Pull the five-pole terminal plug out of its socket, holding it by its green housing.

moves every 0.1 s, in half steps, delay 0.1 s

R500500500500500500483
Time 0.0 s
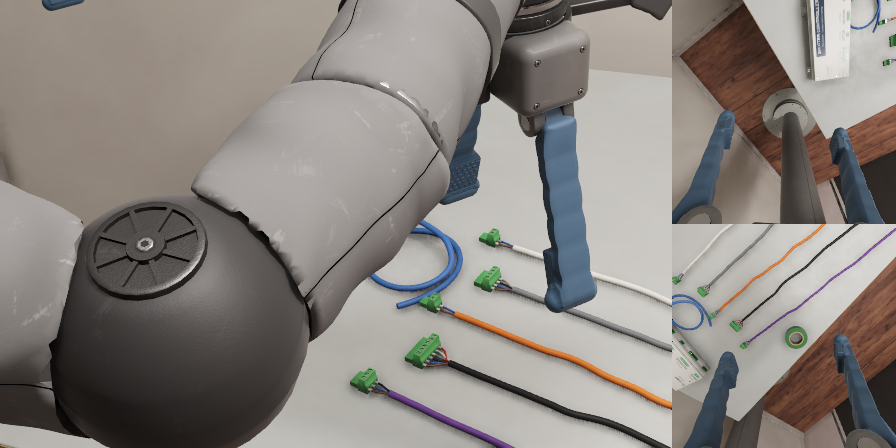C535 R520614399500600500542500409124e479567328 L430591477500600500543500410124e376536540

R497504517500508500500
R495510541500520500466
R489522581500538500500
R484532622500556500460
R480544649500570500482
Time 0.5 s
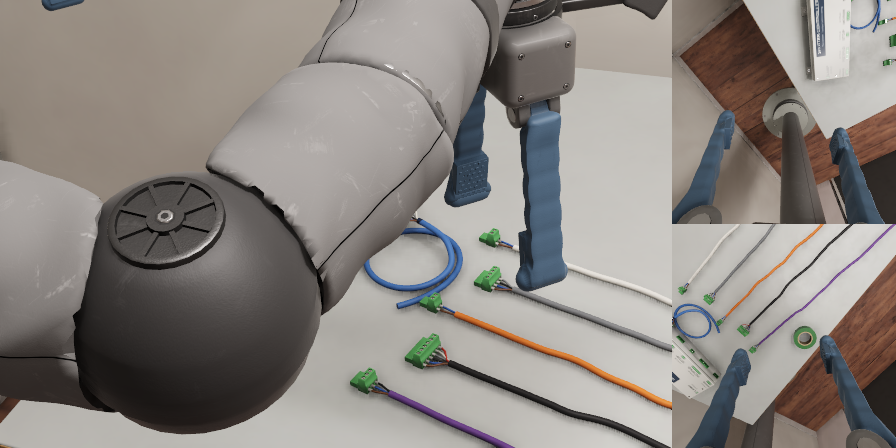C535 R519617408500600500528500404077e481567335 L430591477500600500543500410124e376536540

R478550665500576500480
R476558668501580498500e510514644
R476564668501582498482
R475572665501582498500
R477580662501582498500
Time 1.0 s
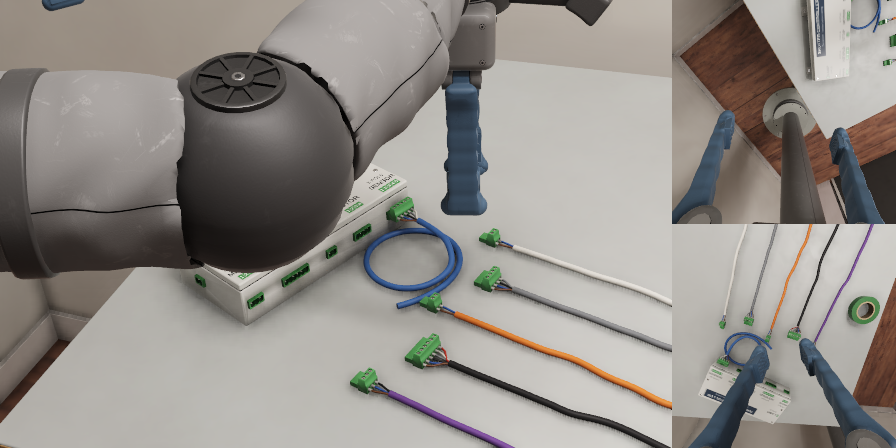C535 R515628440499600499476499403040e484568363 L430591477500600500543500410124e376535540

R478588656501580498500
R479592647502578497500
R483588624502568497500
R487574596502554497500
R492554562502538497500
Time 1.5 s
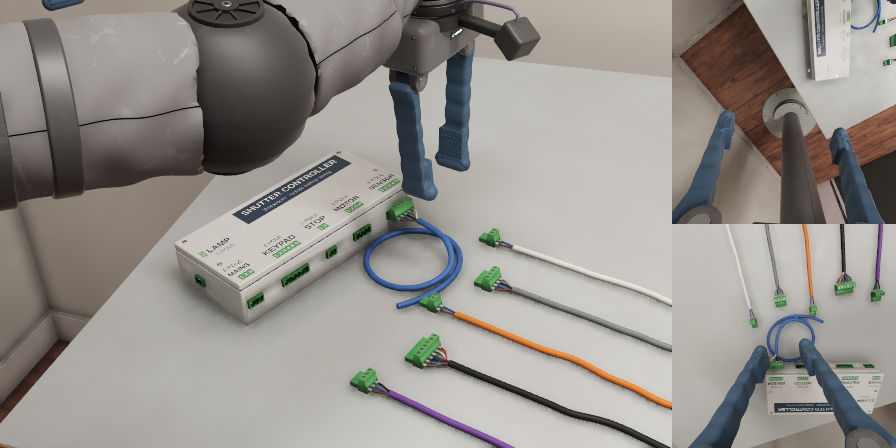C535 R511644466499600499434499425040e477574391 L430591477500600500543500410124e376535540

R496532535
hold
hold
hold
R500500500
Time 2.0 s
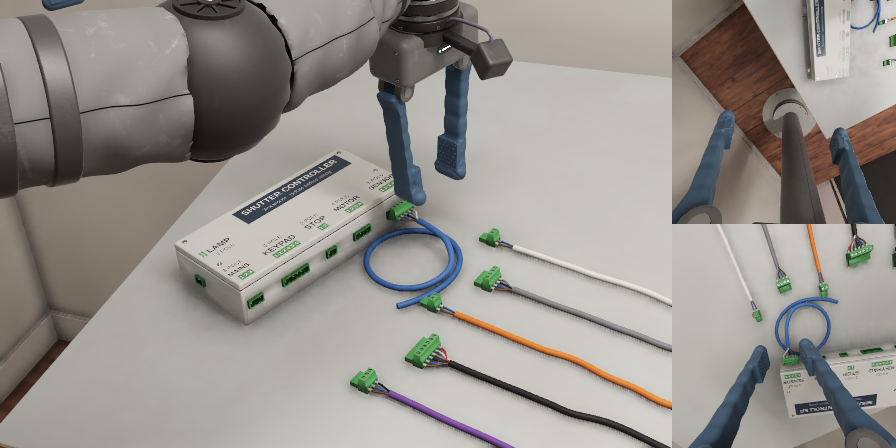C535 R511648470500600500427500432040e475576396 L430591477500600500543500410124e376536540

hold
R494512503
R486534508
R478552515
R476560518
R476554518
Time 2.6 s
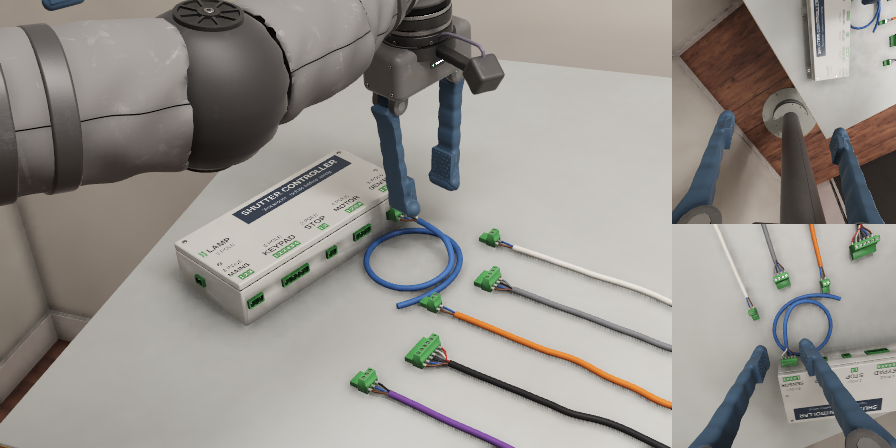C535 R508654472500600500427500432040e474579397 L430591477500600500543500410124e376536540

R479544516
R484530512
R489518507
hold
hold
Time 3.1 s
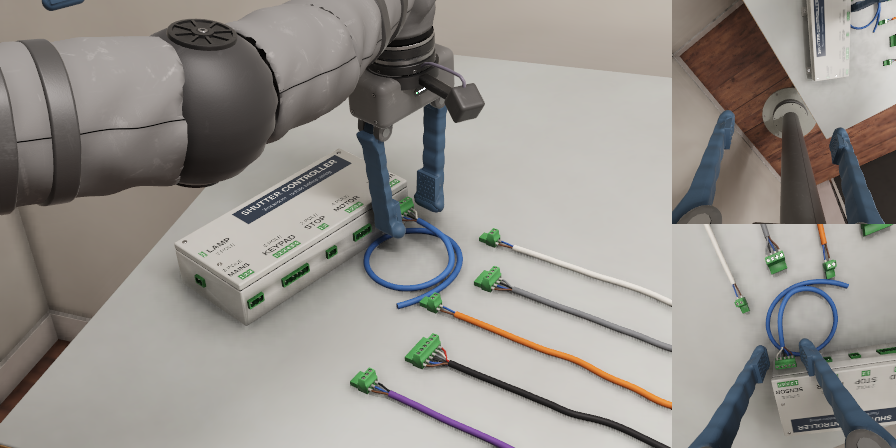C535 R505660474500600500427500432040e472582399 L430591477500600500543500410124e376536540

hold
R500500500500500500460
hold
R500500500
hold
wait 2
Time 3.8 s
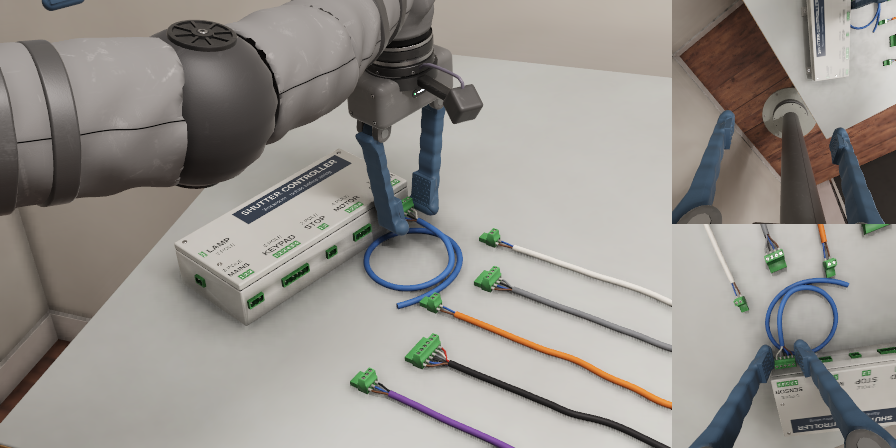C535 R505660474500600500427500432025e472582399 L430591477500600500543500410124e376536540

R500500500
R504500498
R507500495
R512500491
R514500487498500499500
R518500485
R522500482
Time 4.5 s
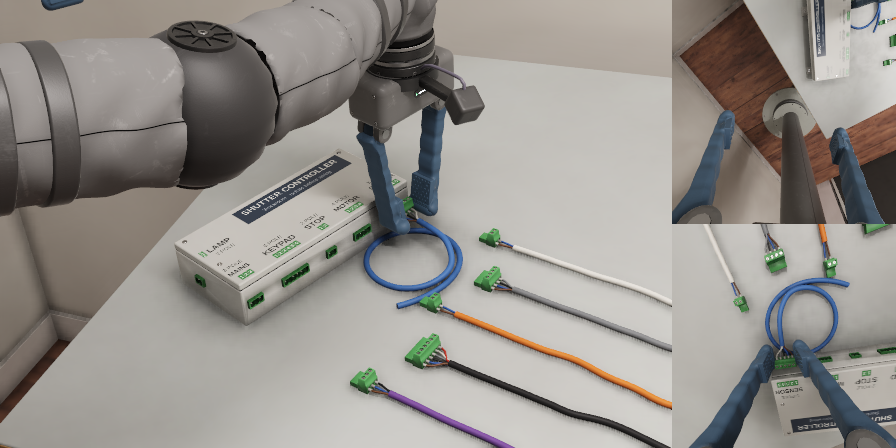C535 R505660474500600500427500432025e472582399 L430591477500600500543500410124e376536540

R523500481
R525500477498502496500
R525500475
R528500475
R524500479498500499500
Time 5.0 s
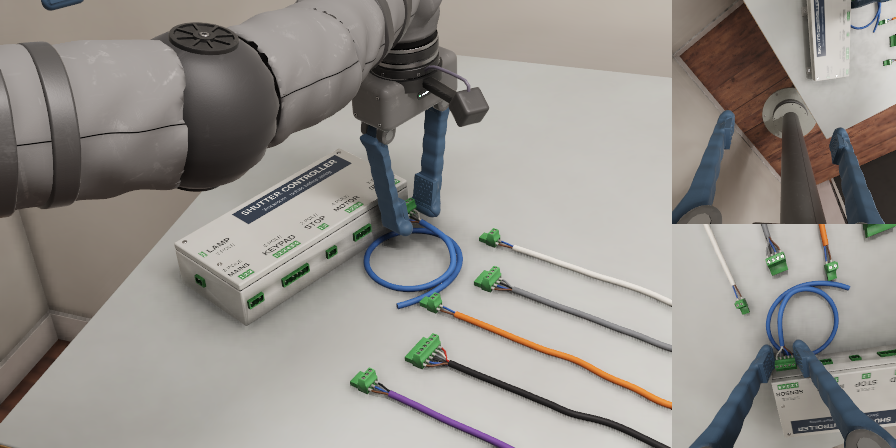C535 R508660472501600499427500432025e473582397 L430591477500600500543500410124e376536540

R510500490502498501500
hold
R504500493 L500500500
hold
hold
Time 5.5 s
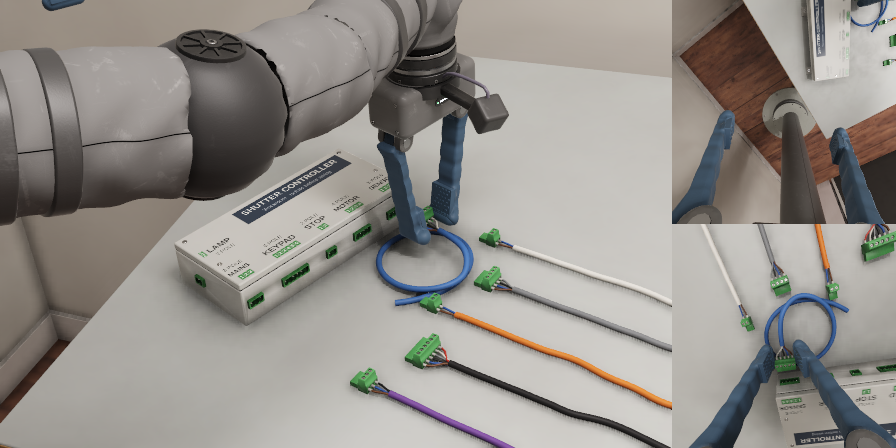C535 R510660469500600500427500431025e473582395 L430591477500600500543500410124e376536540

hold
R501502498
R505510496 L500500500
R507518492
R507522492
R505520496
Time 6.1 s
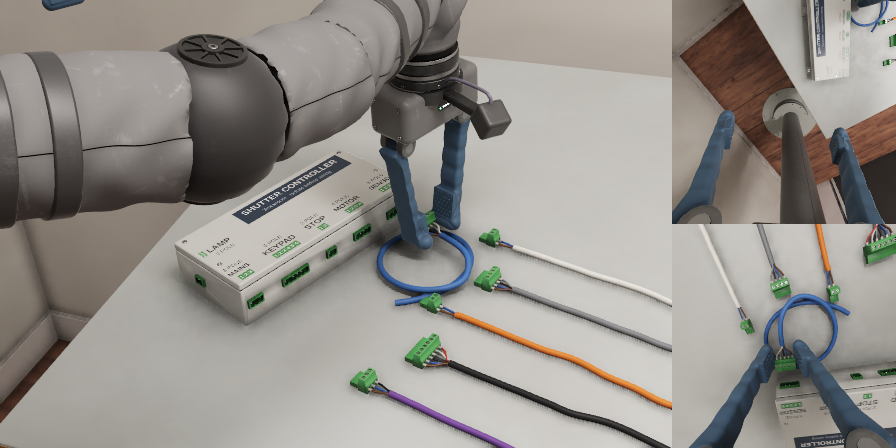C535 R511662469500600500427500431025e473583395 L430591477500600500543500410124e376536540

R504514498
hold
hold
R500502500
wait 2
R500502500499500502517
hold
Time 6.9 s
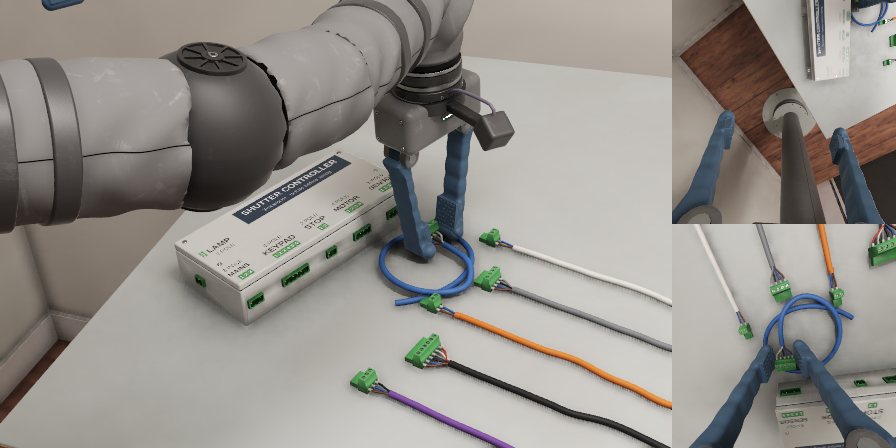C535 R511663468500600500427500431025e473584395 L430591477500600500543500410124e376536540

hold
R500502500500500500500
hold
hold
R498492499
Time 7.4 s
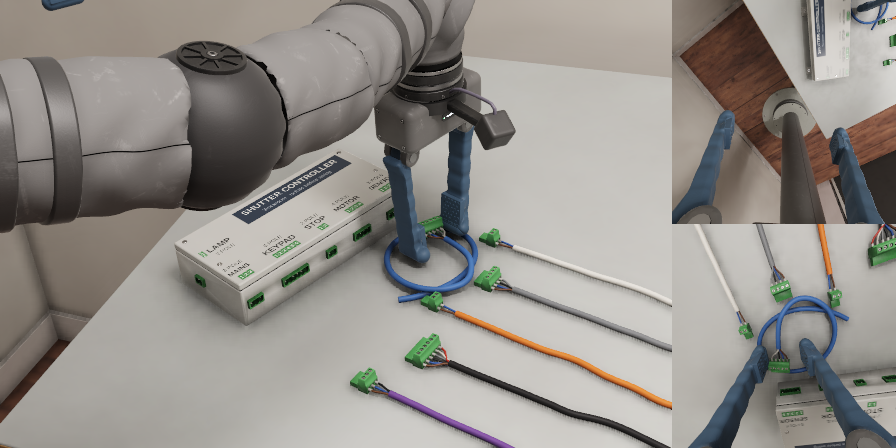C535 R511663468500600500427500431041e473584395 L430591477500600500543500410124e376536540

R495468497
R490432497500500500519
R485394494
R483372493500500500538
R482368492
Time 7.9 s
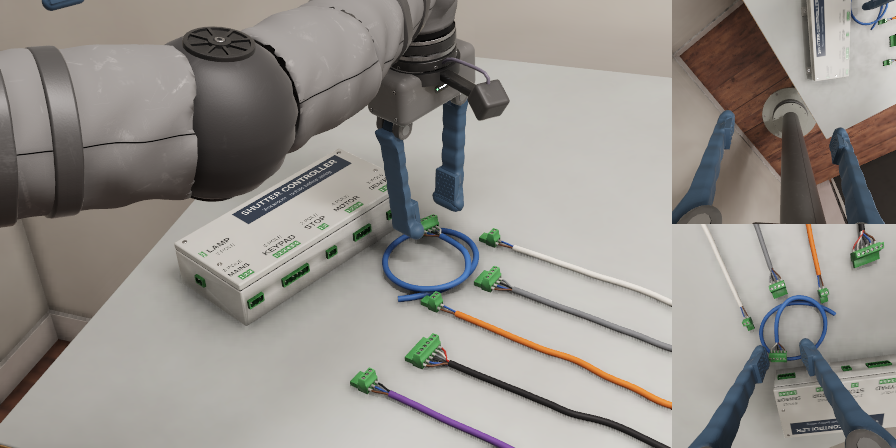C535 R509651468500600501427501431058e476578391 L430591477500600500543500410124e376536540

R485390494
R490430494
hold
hold
hold
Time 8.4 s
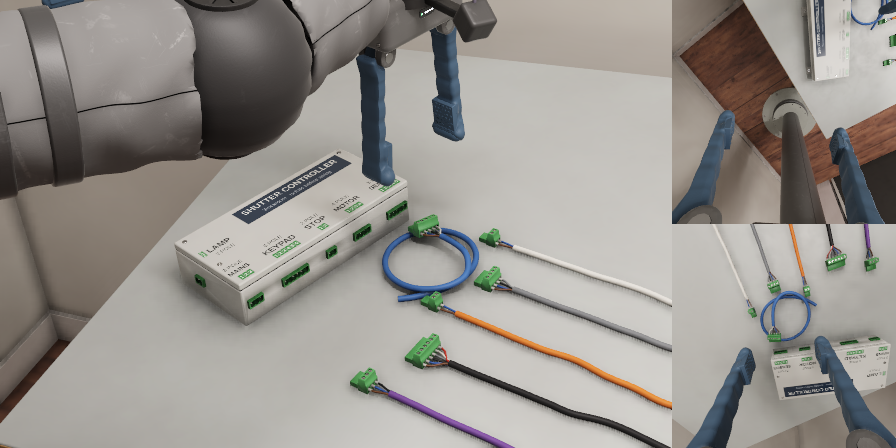C535 R507637467500600501427501431080e478571388 L430591477500600500543500410124e376536540

R500498500
hold
hold
hold
hold
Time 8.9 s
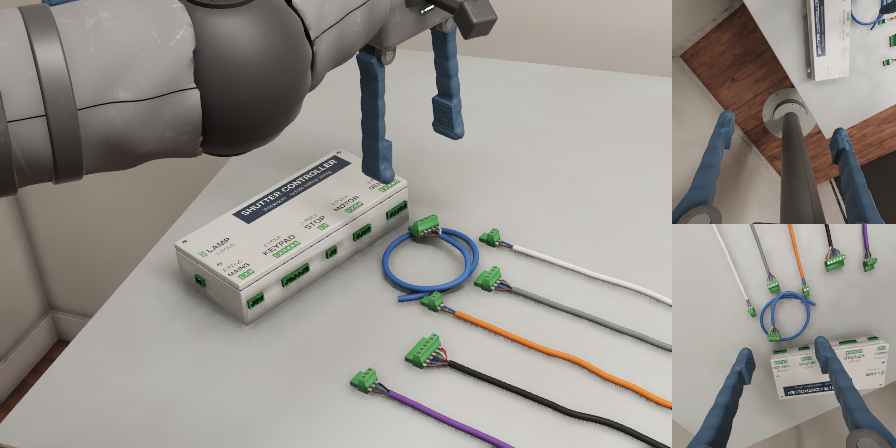C535 R507637467500600500427500431080e478570388 L430591477500600500543500410124e376536540

hold
hold
hold
hold
hold
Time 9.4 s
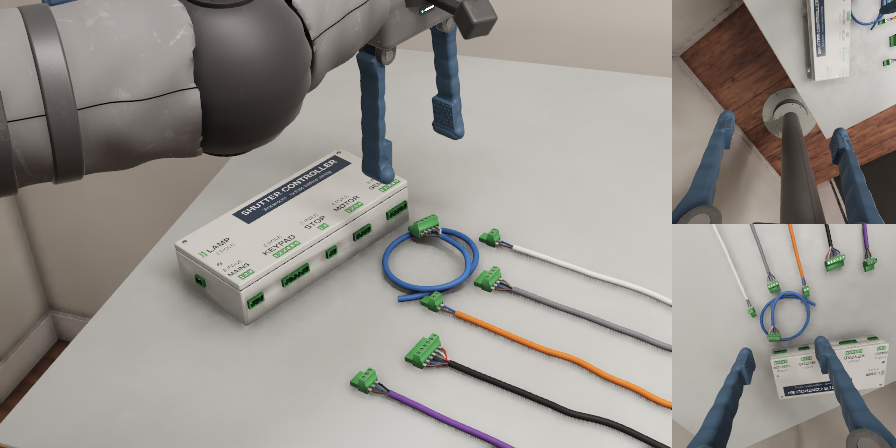C535 R507637467500600500427500431080e478570388 L430591477500600500543500410124e376536540

done
